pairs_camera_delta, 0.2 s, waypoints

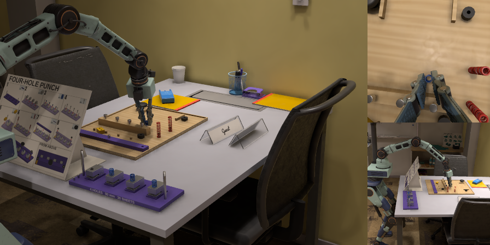R -146 -10 2134, 9 79 60, 97 6 -23, 14. Base. Camera 762, -2 -94 -34

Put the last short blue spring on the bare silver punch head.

position x=-11 y=-31 z=-32 rotation rx=+0.7 ry=-0.1 rz=+0.0 grip=-7 | base forward=+0 left=+0 turn_left=+0.0
